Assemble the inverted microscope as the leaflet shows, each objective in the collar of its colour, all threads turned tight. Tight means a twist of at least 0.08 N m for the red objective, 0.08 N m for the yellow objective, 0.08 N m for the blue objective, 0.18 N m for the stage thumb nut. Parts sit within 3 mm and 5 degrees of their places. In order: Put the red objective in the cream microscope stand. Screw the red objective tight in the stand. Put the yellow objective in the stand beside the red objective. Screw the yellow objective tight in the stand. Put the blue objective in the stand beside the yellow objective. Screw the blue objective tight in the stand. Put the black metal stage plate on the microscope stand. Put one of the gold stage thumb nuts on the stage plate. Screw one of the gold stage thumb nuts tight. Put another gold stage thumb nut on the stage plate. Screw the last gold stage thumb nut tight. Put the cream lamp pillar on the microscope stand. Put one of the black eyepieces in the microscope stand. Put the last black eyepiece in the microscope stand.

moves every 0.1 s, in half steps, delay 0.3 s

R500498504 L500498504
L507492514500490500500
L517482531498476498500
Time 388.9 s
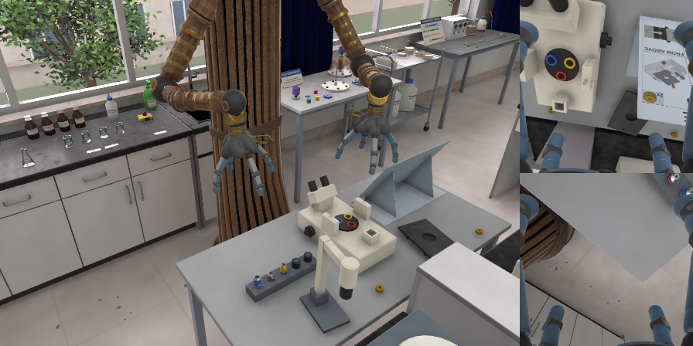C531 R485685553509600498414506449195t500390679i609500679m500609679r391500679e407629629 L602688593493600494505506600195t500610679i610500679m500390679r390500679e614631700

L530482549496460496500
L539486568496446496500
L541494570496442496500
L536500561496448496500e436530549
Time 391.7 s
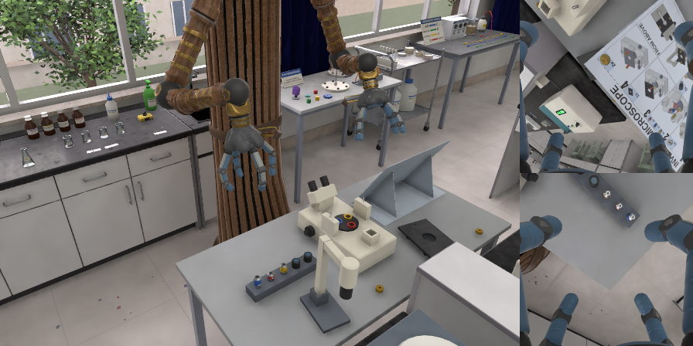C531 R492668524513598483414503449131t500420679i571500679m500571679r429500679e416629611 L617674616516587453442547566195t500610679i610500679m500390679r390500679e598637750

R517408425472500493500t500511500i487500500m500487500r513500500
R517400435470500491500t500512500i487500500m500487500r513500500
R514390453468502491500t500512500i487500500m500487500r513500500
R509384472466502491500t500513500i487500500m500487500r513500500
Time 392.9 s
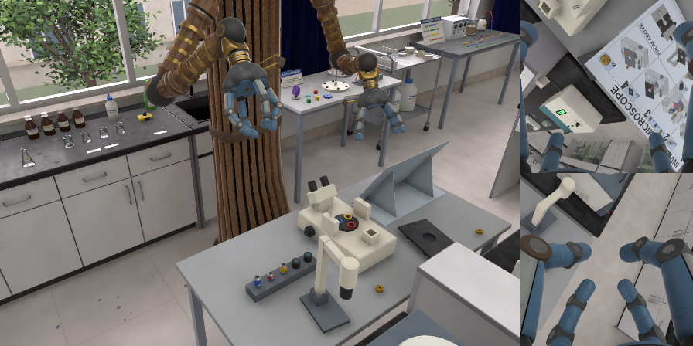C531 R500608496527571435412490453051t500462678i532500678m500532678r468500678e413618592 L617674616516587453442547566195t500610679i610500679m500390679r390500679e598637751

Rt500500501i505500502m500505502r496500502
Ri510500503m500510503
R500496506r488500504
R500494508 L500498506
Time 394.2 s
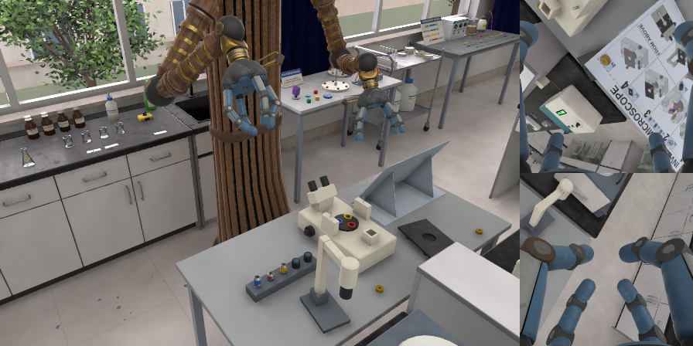C531 R499608496527571434412490453050t500465679i535500679m500535679r465500679e412619593 L617674616516587453442547567195t500610679i610500679m500390679r390500679e599636751

B503484445
B503481436
B504479430
B504478426
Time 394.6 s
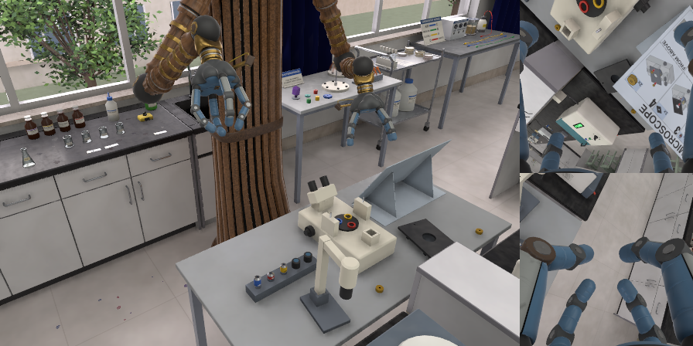C531 R472607494519571432407489464050t500465679i535500679m500535679r465500679e400619599 L604674599510587451450547573195t500610679i610500679m500390679r390500679e601636738

B503478424
B503478425
B503479428
B503481434
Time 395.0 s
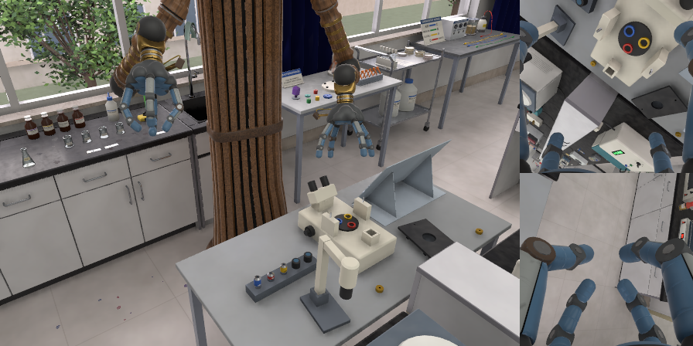C531 R422608498504571429402490485050t500465679i535500679m500535679r465500679e375619615 L573674572499587450467547582195t500610679i610500679m500390679r390500679e601636710

B503483441
B503486450
B503489461
R506496502 B502492474
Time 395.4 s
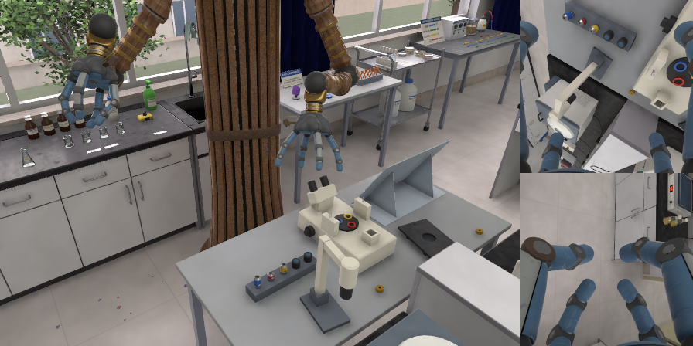C531 R371608515488571430401490507050t500465679i535500679m500535679r465500679e350619643 L535674552488587452487547587195t500610679i610500679m500390679r390500679e592636676

B501496487
hold
R506496504
hold
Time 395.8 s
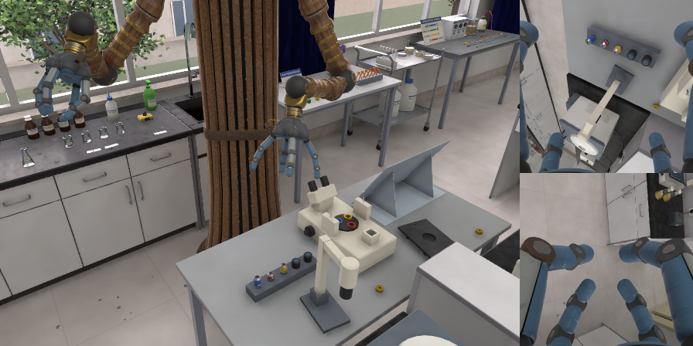C531 R354608523482571432402490516050t500465679i535500679m500535679r465500679e344619652 L520674547484587453494547588195t500610679i610500679m500390679r390500679e588636666

hold
hold
hold
hold
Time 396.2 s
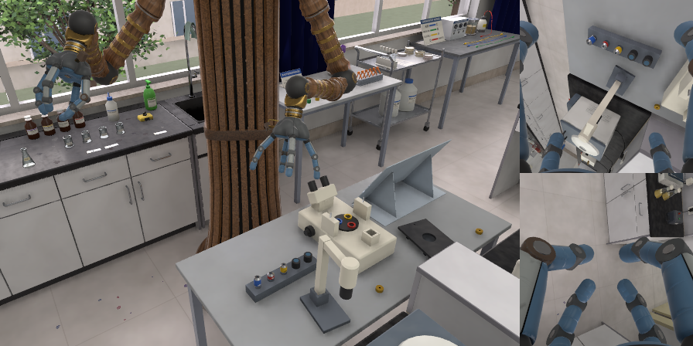C531 R354607523482571432402490516050t500465679i535500679m500535679r465500679e343619653 L521674547484587453494547588195t500610679i610500679m500390679r390500679e588636665

hold
hold
hold
R504506502e500506496 L502506502e498508498
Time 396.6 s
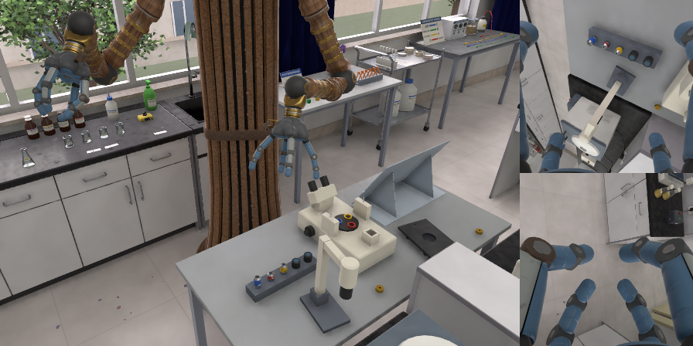C531 R353608523482571432402490516050t500465679i535500679m500535679r465500679e343619653 L520674547484587453494547588195t500610679i610500679m500390679r390500679e587636665

R502518502e500518498 L502518502e498522498
R502530504e498532496 L502532502e498534498
R502540504e500540498 L502542502e498542498
R502548502e504546500 L502550502e500542500
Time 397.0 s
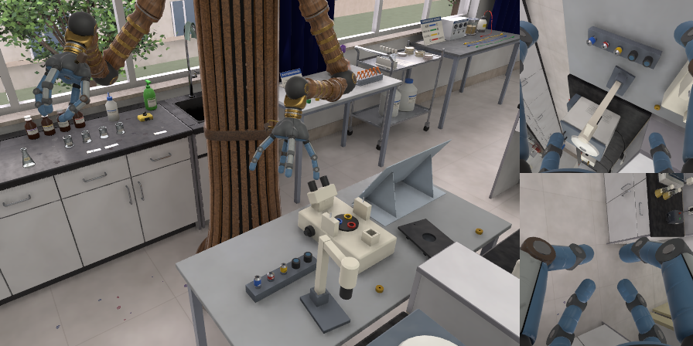C531 R354609523482571432402490516050t500465679i535500679m500535679r465500679e344619653 L520675547484587453494547588195t500610679i610500679m500390679r390500679e588637665

R502546502e504546500 L502548502e500542500
R504544502e502544500 L502544504e498542500
R504540504e500542498 L502542504e498542498
R502538504e500540498 L502540502e498542498
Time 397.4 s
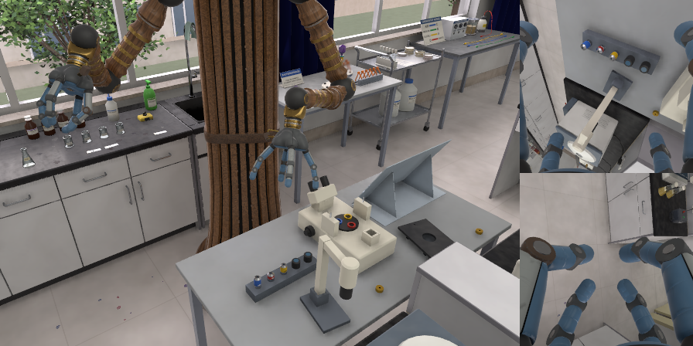C531 R354620523482571432402490516050t500465679i535500679m500535679r465500679e344630654 L520686547484587453494547588195t500610679i610500679m500390679r390500679e588647665

R502536502e498538496 L502538502e496542498
R502536502e498538496 L502538502e496542498
R502536502e498538496 L502538504e498542498
R502536504e498538496 L502538504e498542498
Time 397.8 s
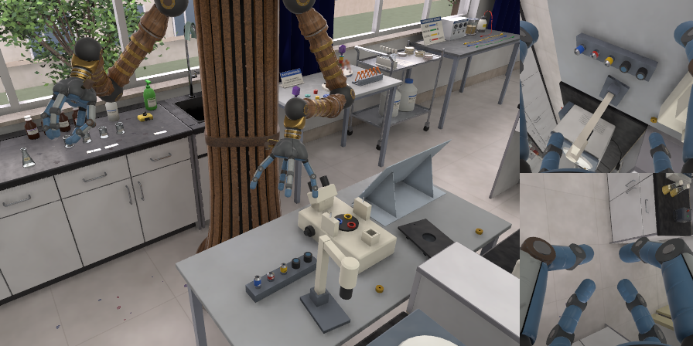C531 R354628523482571432402490516050t500465679i535500679m500535679r465500679e345637654 L520695547484587453494547588195t500610679i610500679m500390679r390500679e588654665

R502538504e498540498 L502538502e498542498
R502540502e500542498 L502540502e498542498
R504540502e500540496 L500540502e498542498
R504536502e498538496 L502538502e498542498
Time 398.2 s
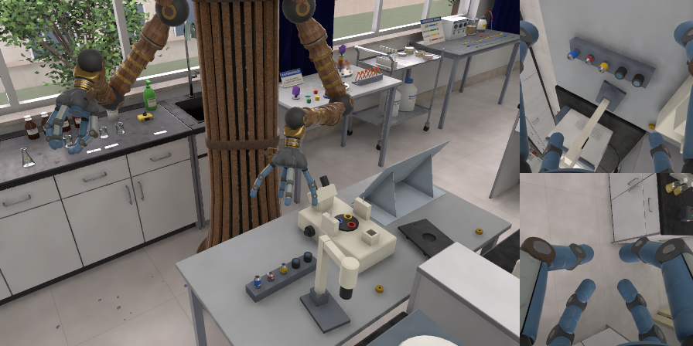C531 R354637523482571432402490516050t500465679i535500679m500535679r465500679e344646654 L520703547484587453494547588195t500610679i610500679m500390679r390500679e588663666

R502530502e494534494 L502532502e496542498
R502518504e492526492 L502520502e494536496
R502506504 L502508502e496520496
hold
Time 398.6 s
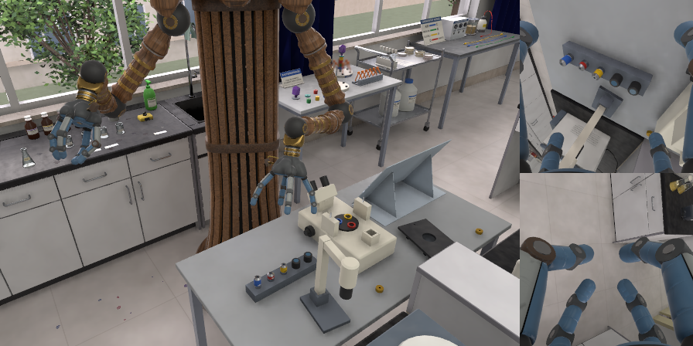C531 R354646523482571432402490516050t500465679i535500679m500535679r465500679e344657653 L520713547484587453494547588195t500610679i610500679m500390679r390500679e588674665

hold
hold
L502500502
L500500496500498500500t500497500i497500500m500503500r503500500
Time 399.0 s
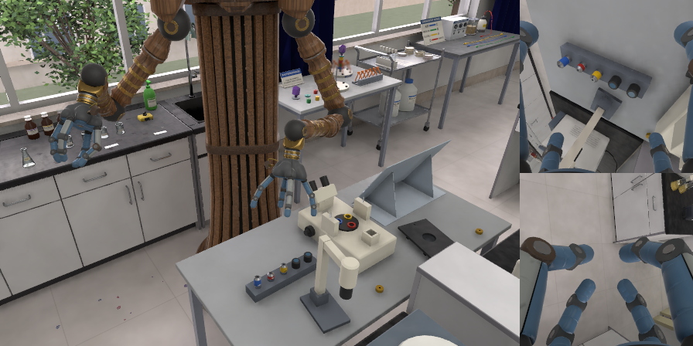C531 R354647523482571432402490516050t500465679i535500679m500535679r465500679e343658653 L520714547484587453494547588195t500610679i610500679m500390679r390500679e588677665

L495506472508488504500t500492500i491500500m500509500r508500500e475510463
L490512446514478509500t500488500i488500500m500512500r512500500e442522442
R502500500 L486512447512478508500t500490500i489500500m500511500r511500500e424528451
L489508464508482506500t500493500i489500500m500511500r511500500e429524471
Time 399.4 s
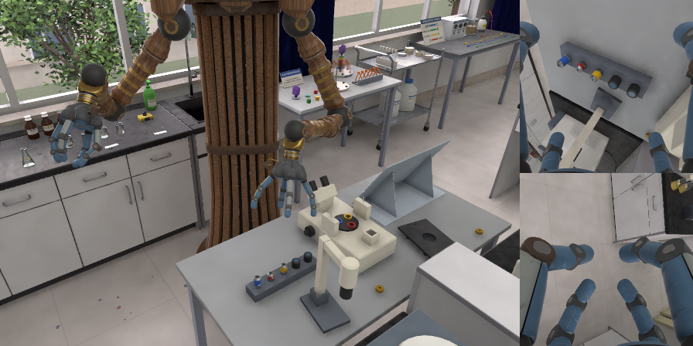C531 R354647523482571432402490516050t500465679i535500679m500535679r465500679e343658653 L520714546484587453492546588195t500608679i607500679m500393679r393500679e587677665

L493506474506484504500t500495500i489500500m500511500r511500500e437518479
L495504474506484504500t500495500i489500500m500511500r511500500e437514477
L497506474506486504500t500494500i489500500m500511500r511500500
L495508474506486502500t500492500i489500500m500511500r511500500e465504469
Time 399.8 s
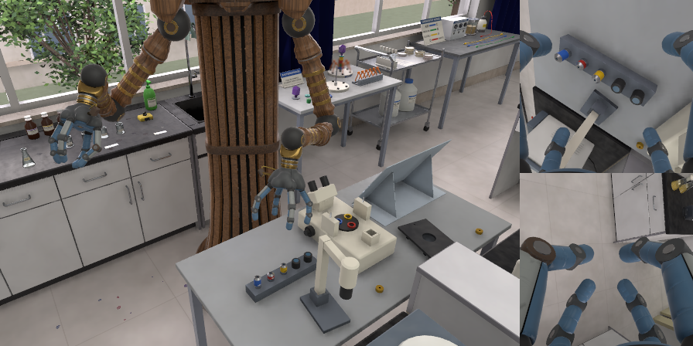C531 R354648523482571432402490516050t500465679i535500679m500535679r465500679e343658653 L518717535486590459477537590167t500595679i592500679m500408679r408500679e573682655

L495510474506486502500t500491500i489500500m500511500r511500500e496494460
L495508472506486504500t500491500i488500500m500512500r512500500e516488451
L495508468508482504500t500491500i488500500m500512500r512500500e528480439
L491510464510476504500t500491500i488500500m500512500r512500500e535472425
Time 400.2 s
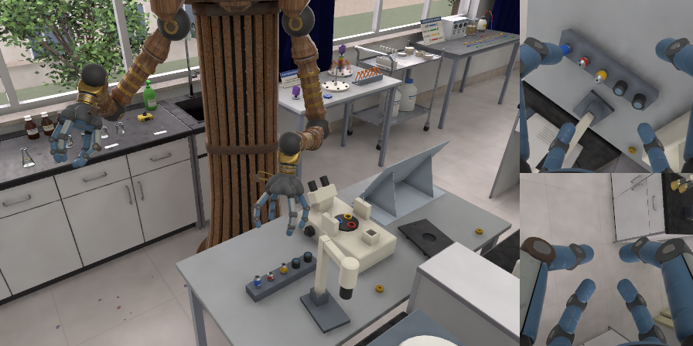C531 R354647523482571432402490516050t500465679i535500679m500535679r465500679e344658653 L516719529488592464465530589141t500584679i577500679m500423679r423500679e563683647

L490510460510474506500t500491500i488500500m500512500r512500500e535466421
L492512460510474506500t500491500i488500500m500512500r512500500e529464421
L492512460512474506500t500488500i488500500m500512500r512500500e523462423
L490516460514468507500t500488500i487500500m500513500r513500500e520454413
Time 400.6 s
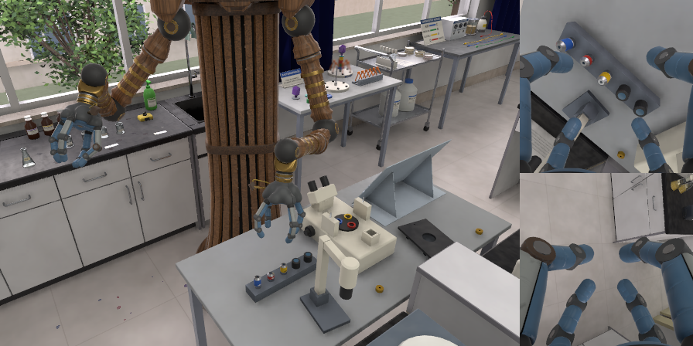C531 R354647523481571432402490516050t500465679i535500679m500535679r465500679e344658653 L514721520490595469449522583115t500573679i562500679m500438679r438500679e570677631

L488524455520452507500t500488500i487500500m500513500r513500500e514438394
L486530449526438507500t500487500i487500500m500513500r513500500e490438390
L486536449526434503500t500487500i487500500m500513500r513500500e456450402
L486542457526432501500t500487500i487500500m500513500r513500500e433460415
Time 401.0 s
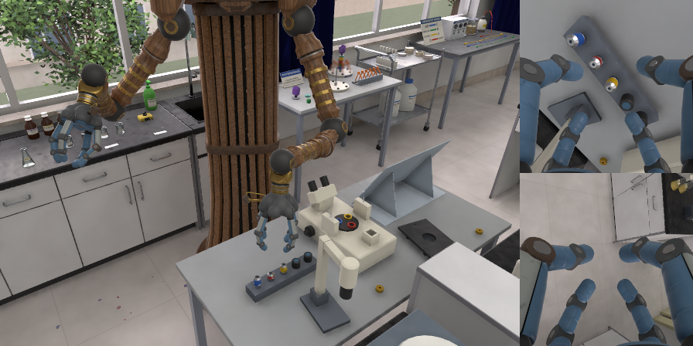C531 R354647523481571432402490516050t500465679i535500679m500535679r465500679e344658653 L511726511494598479427510568085t500558679i547500679m500453679r453500679e574667612

L489548468522440499500t500487499i494500499m500506499r506500499e433464433
L495552482512462498500t500487499i495500499m500505499r505500499e450478460
L500546496504482498500t500499500i496500499m500504499r504500499
L506524502t500498498i491500497m500509497r510500497
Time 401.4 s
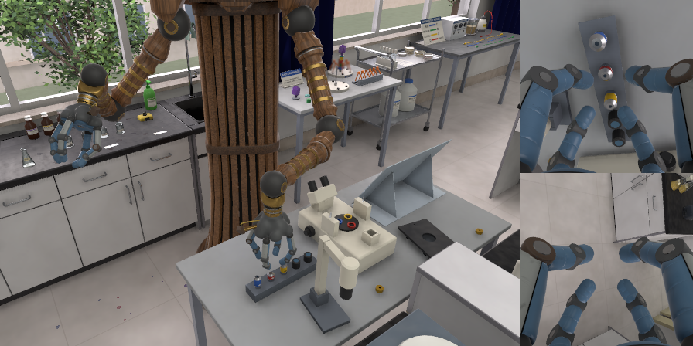C531 R353648523481571432402490516050t500465679i535500679m500535679r465500679e344658653 L508735501499600498403500526053t500541679i533500679m500467679r467500679e562657593

Lt500497500i499500500m500501500r501500500
Lt500496501i502500501m500498501r498500501
hold
Lt500499500i499500500m500501500r501500500
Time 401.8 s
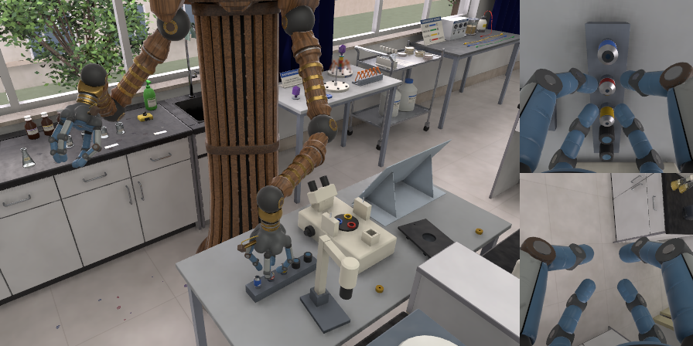C531 R354647523482571432402490516050t500465679i535500679m500535679r465500679e344658653 L507742500500600500402500518043t500536678i527500677m500473677r474500677e558656591

Lt500497499i501500500m500499500r499500500
L502500500t500498500
hold
hold
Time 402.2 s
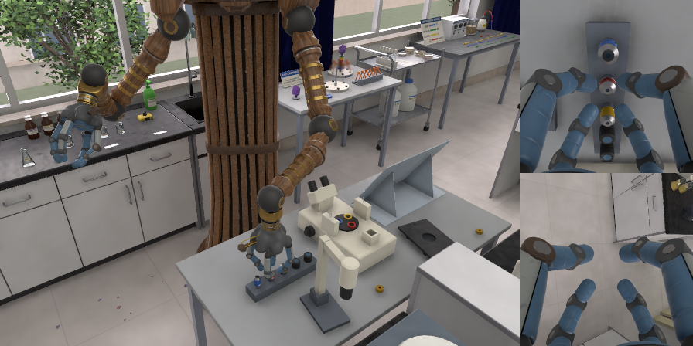C531 R354648523482571432402490516050t500465679i535500679m500535679r465500679e344658653 L507742500500600500402500518041t500532679i529500678m500471678r471500678e558657591

hold
L502512506
L502528508
L502534508
L502528504t500497500i498500500m500502500r502500500
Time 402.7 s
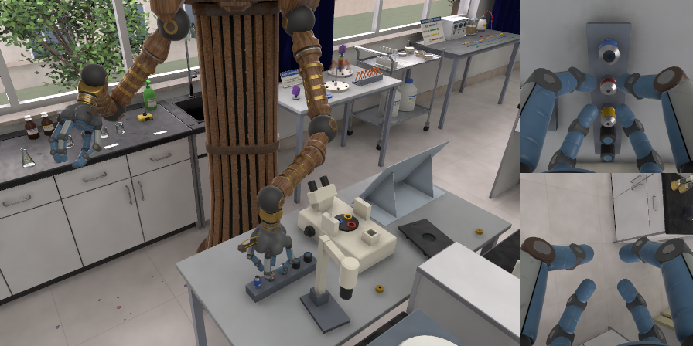C531 R354647523482571432402490516050t500465679i535500679m500535679r465500679e344658653 L507742500500600500402500518041t500531679i530500679m500470679r470500679e558657591

L502518502t500495500i496500500m500504500r504500500
L502506502t500494500i496500500m500504500r504500500
L502500504t500495500i495500500m500505500r505500500
Lt500495500i495500500m500505500r505500500
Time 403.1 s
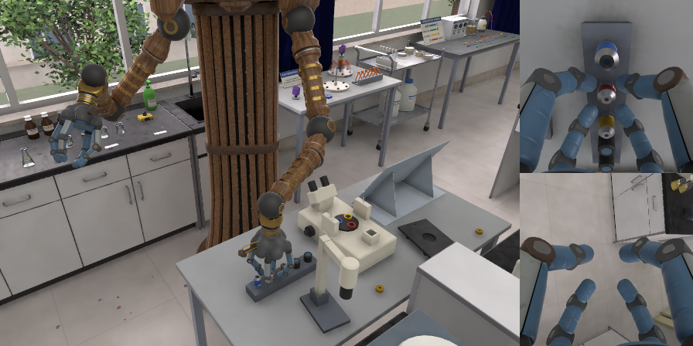C531 R354647523482571432402490516050t500465679i535500679m500535679r465500679e344658653 L507749501500600500402500518040t500530679i530500679m500470679r470500679e556658592

Lt500495500i495500500m500505500r505500500
L502500502t500494500i495500500m500505500r505500500
Lt500494500i495500500m500505500r505500500
Lt500500499i495500500m500501500r505500500
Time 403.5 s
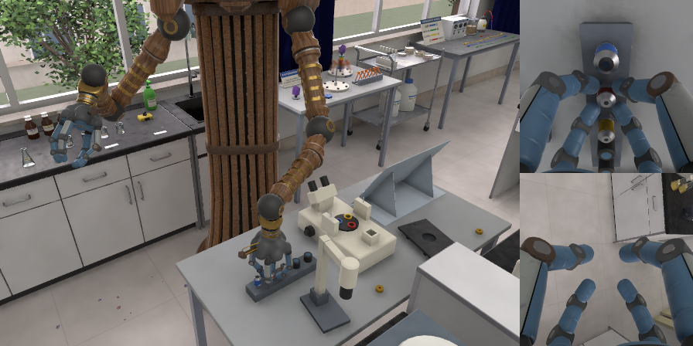C531 R354647523482571432402490516050t500465679i535500679m500535679r465500679e344658653 L507750501500600500402500518026t500522679i524500679m500476679r476500679e556658592

L502498502t500497499i498500499m500503499r502500499
L504482502t500492496i492500495m500510495r508500495
L504454504t500487494i486500492m500516492r514500492
L514426511498494502500t500486493i482500490m500520489r518500490e534502509
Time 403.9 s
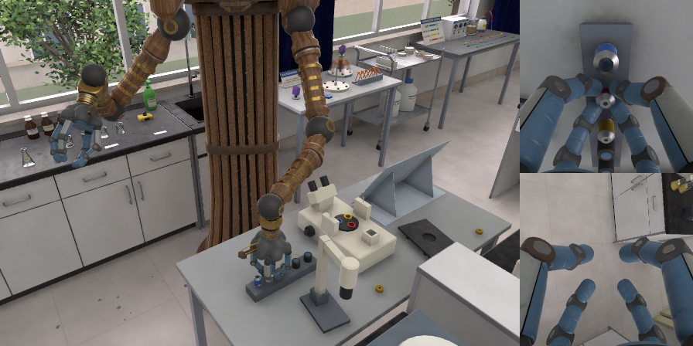C531 R354647523482571432402490516050t500465679i535500679m500535679r465500679e344658653 L507750501500600500402500518021t500519680i521500680m500478680r480500680e556658592

L527410521494486502500t500487493e547512528
L551412536488474504500e552530556
L568428549486464505500r516500491e547546584
L582444557486458505500m500519489e532554599
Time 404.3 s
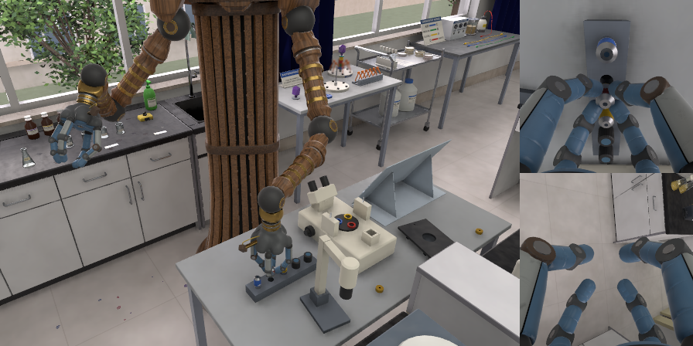C531 R354648523482571432402490516050t500465679i535500679m500535679r465500679e344659653 L508741502500600499401500517018t500517679i519500679m500479679r481500678e560659594

L588454562486454505500e516556607
L591458566488452508500e500554610
L595460568490450510500e482548603
L597460568494448510500e470538591
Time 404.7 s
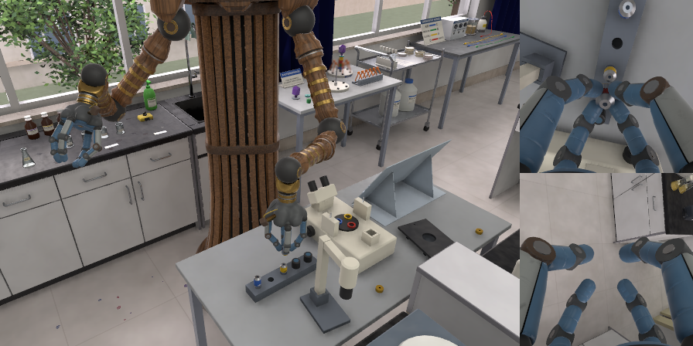C531 R354647523482571432402490516050t500465679i535500679m500535679r465500679e344659653 L522724511497599487400496492018t500517679i519500679m500479679r481500678e570669612

L597458568500448510500
L599460566506450510500
L601462566512448508500
L590470560514454507500
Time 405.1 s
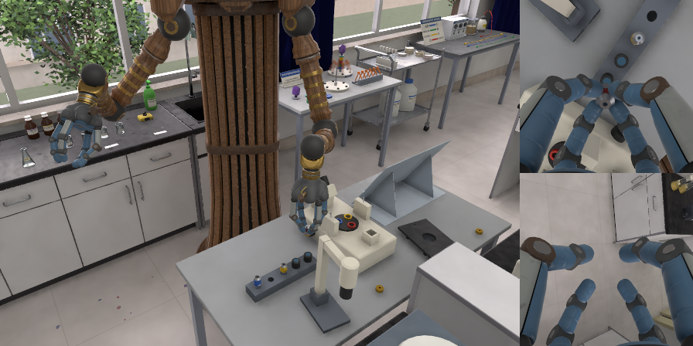C531 R354647523482571432402490516050t500465679i535500679m500535679r465500679e344658653 L544714526496597477413485453018t500517679i519500679m500480679r481500678e564682641

L560484542512468502500e514498503
L537496526510480500500
L531500519508484500500
L527500519508486500500
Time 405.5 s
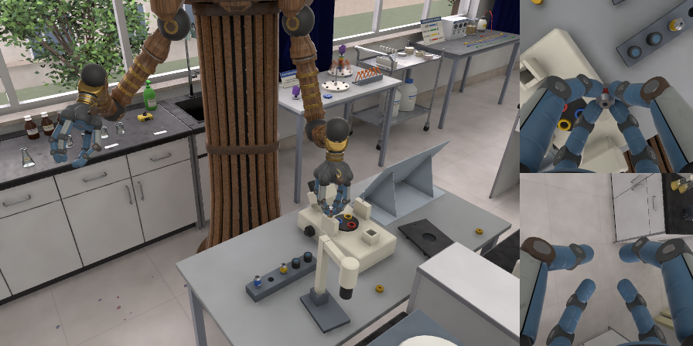C531 R354647523482571432402490516050t500465679i535500679m500535679r465500679e344658653 L562707538496598481433483427018t500517679i519500679m500480679r481500678e561683645

L527498521506486500500
L529496519506486500500e534492501
L533504521508484500500e560486508
L553532534514474501500e549490518
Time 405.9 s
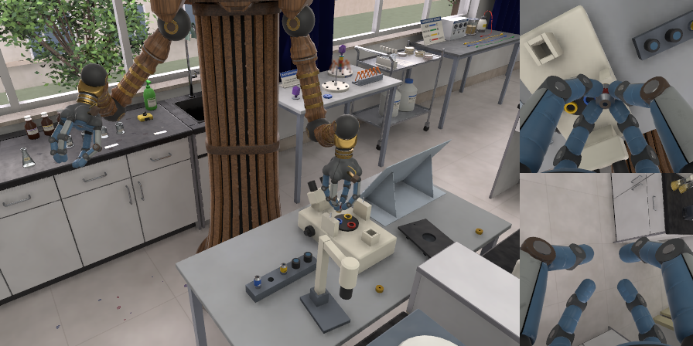C531 R354647523482571432402490516050t500465679i535500679m500535679r465500679e344658653 L570707543498599486445488417018t500517679i519500679m500480679r481500678e562683646

L566560545518466503500e521498521
L557572538514470501500e497504518
L535572523510482498500e483506513
L514564513e480506509
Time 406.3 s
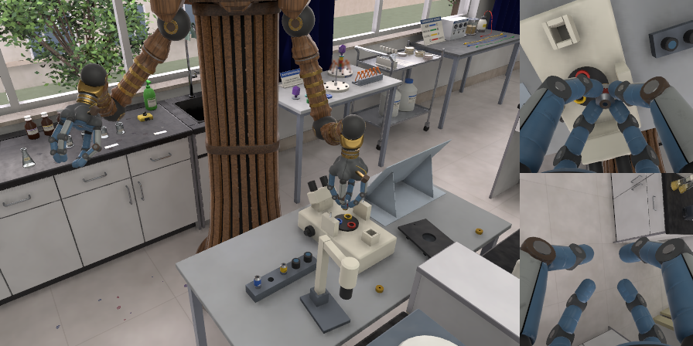C531 R354647523482571432402490516050t500465679i535500679m500535679r465500679e344658653 L577709548499600492457493410018t500517679i519500679m500480679r481500678e570682648

L502552506502498500500e482506507
L500530502e488504504
Le496502502
hold
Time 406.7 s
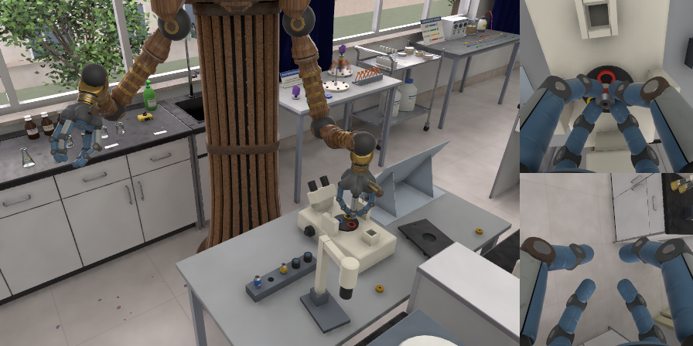C531 R354647523482571432402490516050t500465679i535500679m500535679r465500679e344658653 L586725554499600500471500404018t500517679i519500679m500480679r481500678e567683652

hold
L500504502498476498500
L500510502498454498500
L498512502498466500500e490502502
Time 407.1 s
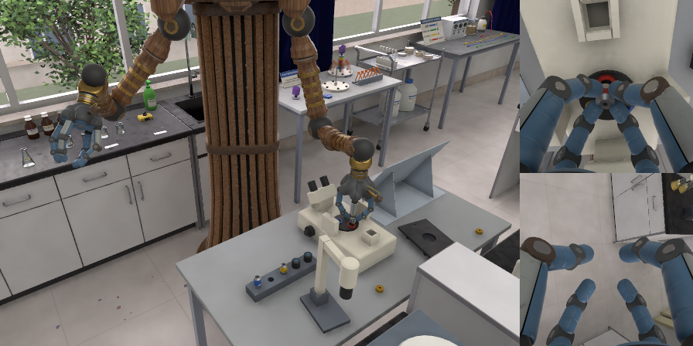C531 R354647523482571432402490516050t500465679i535500679m500535679r465500679e344658653 L586729554499600501471500404018t500517679i519500679m500480679r481500678e565683653

L500510502i483499490m501519489r516499491
L502510502
L502508502
L502504502
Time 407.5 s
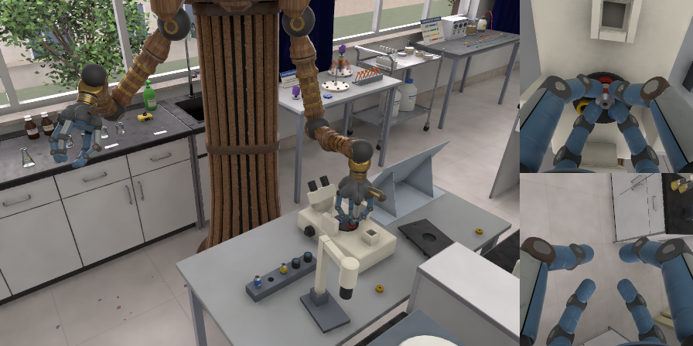C531 R354647523482571432402490516050t500465679i535500679m500535679r465500679e344658653 L585731554500600500493500400018t500517679i519500679m500480679r481500678e562684653

hold
hold
L502500502500522498500t500489494i484500492m501519490r515500492
L502500504500548498500
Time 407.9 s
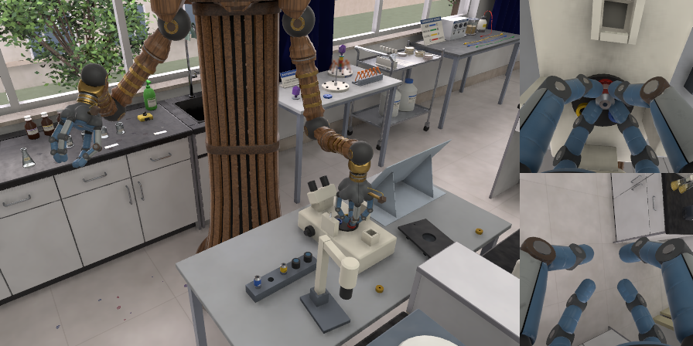C531 R354647523482571432402490516050t500465679i535500679m500535679r465500679e344658653 L585733554500600499493499400018t500517679i519500678m500479679r481499678e561684653

L502500504500574500500i485500492m501518490r514500492e522496505
L504500504500594500500
L504500504500602500500e542492510
L504500504500604500500t500489494i486499492m502517491r514499493e556486510
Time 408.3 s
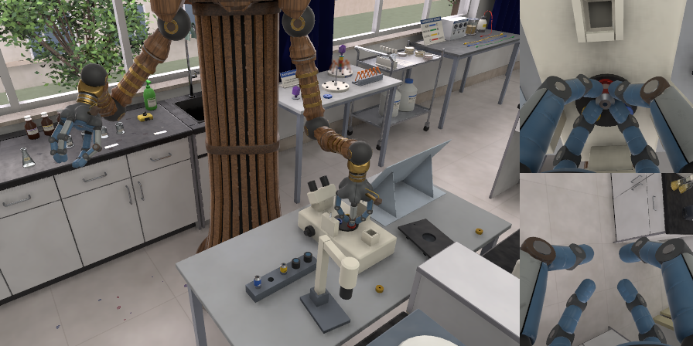C531 R354648523482571432402490516050t500465679i535500679m500535679r465500679e344658653 L585733554501600500469500405018t500517679i519500679m500479679r481500678e561684653

L504500504500604500500
L504500504500604500500e574476509
L504500502502604500500
L506500502502604500500e592462504
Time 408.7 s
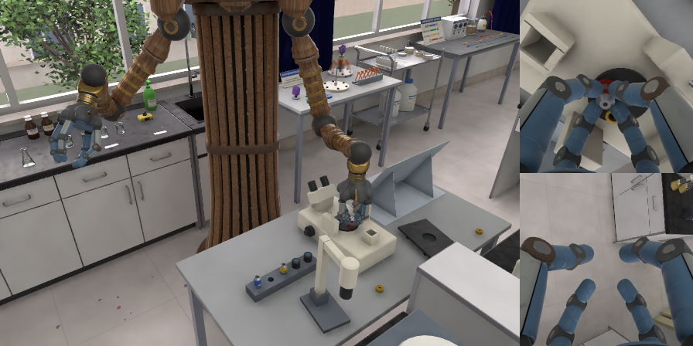C531 R354647523482571432402490516050t500465679i535500679m500535679r465500679e344658653 L585733554501600499411500454018t500517679i519500679m500479679r481500678e569683656

L504500502500604502500
L504500502500604502500e588452498
L504500500500604502500
L504500500500604500500
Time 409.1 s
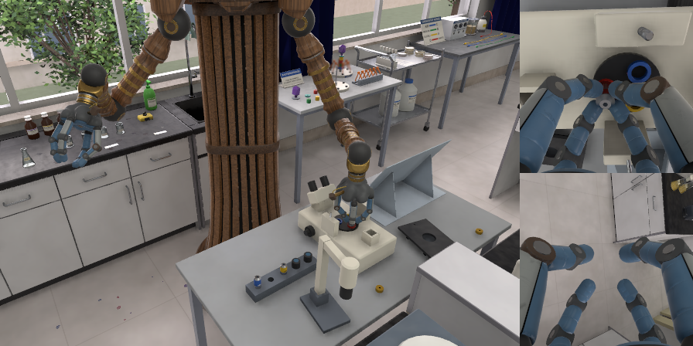C531 R354647523482571432402490516050t500465679i535500679m500535679r465500679e344658653 L585733554501600499408501540018t500517679i519500678m500480679r481500679e591674658

L504500500500604500500e581440483
L504500500500604500500
L502500500502606502500
L502500500502606502500i486500493r513498493
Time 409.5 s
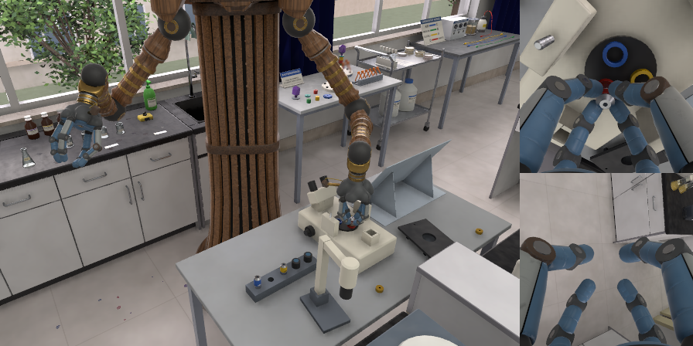C531 R354647523482571432402490516050t500465679i535500679m500535679r465500679e344658653 L585733555501600499455501589018t500517679i519500678m500480679r481500678e604666658

L500500500500604500500
L500500500500604500500
L500500500500604500500e547430464
L500500500500604502500
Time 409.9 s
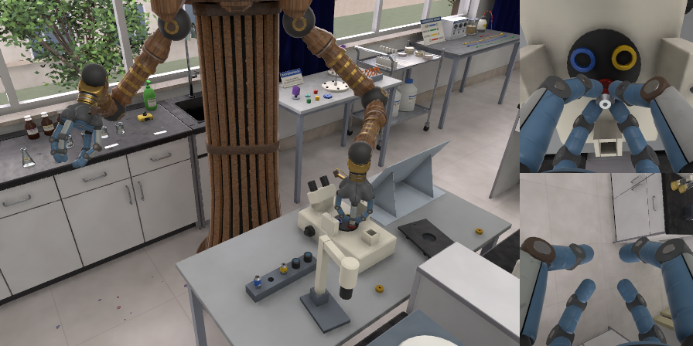C531 R354647523482571432402490516050t500465679i535500679m500535679r465500679e343658653 L586733555501600500542500591018t500517679i519500678m500479679r481500678e622649652

L498500502500604502500
L498500502500604500500
L498500502500604500500
L498500502500604500500
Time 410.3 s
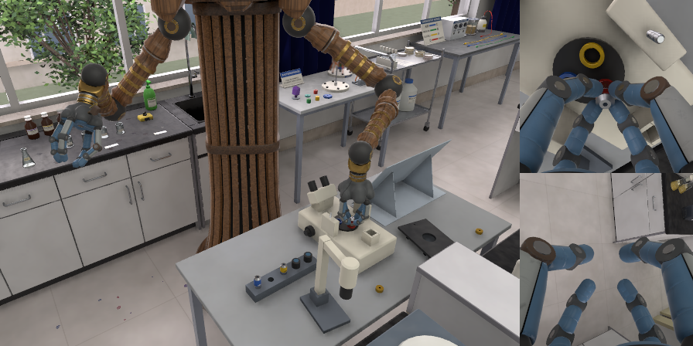C531 R354647523481571432402490516050t500465679i535500679m500535679r465500679e344658653 L586733554500600499594500534018t500517679i519500678m500479679r481500678e632634644

L498498504500604500500
L498498504502604500500
L498500504502604498500
L500500504500604500500
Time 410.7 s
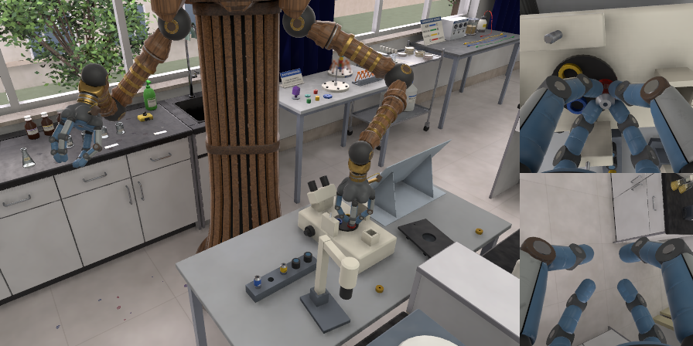C531 R354647523481571432402490516050t500465679i535500679m500535679r465500679e344658653 L586733554500600499590499457018t500517679i519500678m500480679r481500679e637621636

L500498504500604500500
L500498504500604500500
L500500504500604500500
L500500504500600500500t500492496i489499495m500513494r510499495
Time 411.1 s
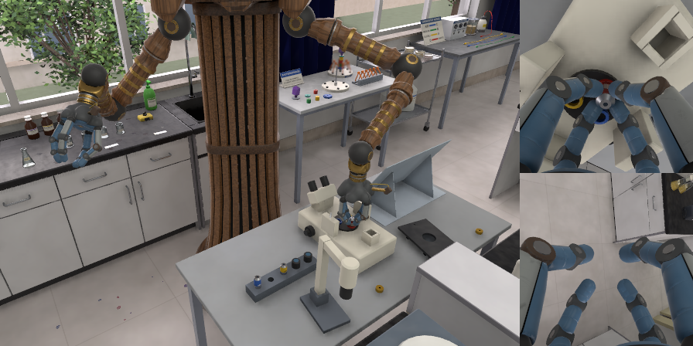C531 R354647523481571432402490516050t500465679i535500679m500535679r465500679e344658653 L585733554500600499532499405018t500518679i519500679m500480679r481500679e638609627

L502500504502582500500t500497499i496500498m500504498r503500498
L502500504502554498500t500501500i501500500m500499500r499500500e493472470
L502500504500508500500
L502500504500464500500t500501499i502500500m501498500r499499500
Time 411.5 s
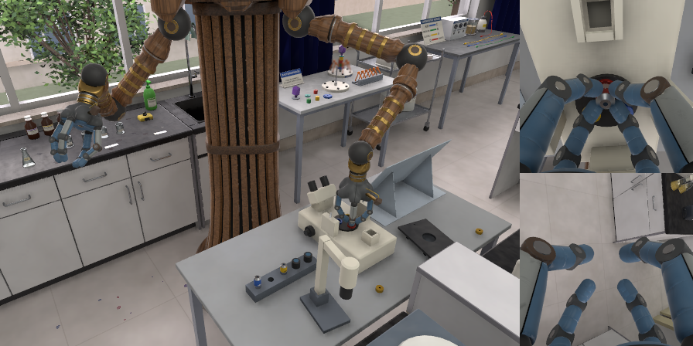C531 R354647523481571432402490516050t500465679i535500679m500535679r465500679e344658653 L585733554500600499467499405019t500518679i520500679m500479679r481500679e638601621

L502500504500426500500t500502500i502500500m500497500r498499500
L502500502500404500500t500506499i506500500m500494500r494499500
L500500502498396500500t500506499i504500500m500497500r494500500
L498498502498396500500r496500500
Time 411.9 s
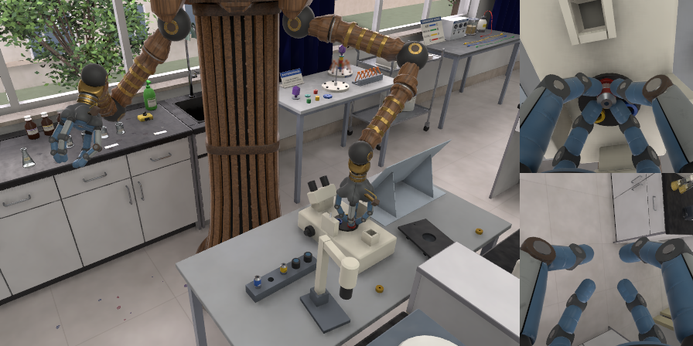C531 R354647523482571432402490516050t500465679i535500679m500535679r465500679e343659653 L586733554500600500481500402024t500521680i522500679m500477679r478500679e638601621

L498498502500396500500t500501500r499500500
L498500500500396500500t500499500e491552532
L498500500498398500500
L500500502498398500500
